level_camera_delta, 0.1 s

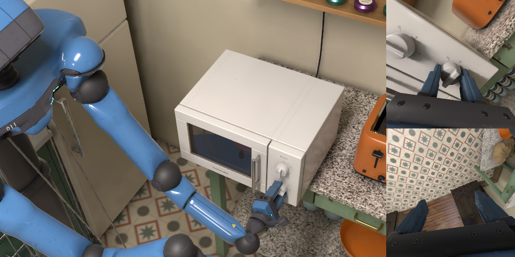R -16 1326 628, 48 87 -13, 57 -19 80, 94. L 170 1422 1029, 53 0 85, 31 93 -20, 39. Camera 2429, -6 73 68, 100 8 0

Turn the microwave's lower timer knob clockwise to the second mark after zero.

R501500500 L500502500503500504490
